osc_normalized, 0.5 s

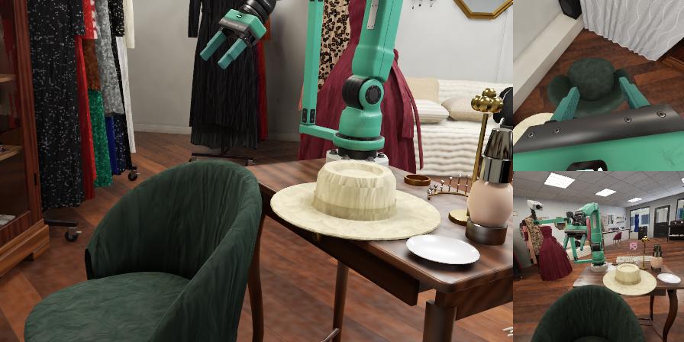R 412 -97 305, 66 -16 -73, -7 -99 15, 74. Camera 1108 924 382, -61 -75 -27, -78 62 4

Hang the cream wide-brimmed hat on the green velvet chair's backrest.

[0.046, 0.277, -0.227, -0.121, 0.346, 0.404, -0.01]
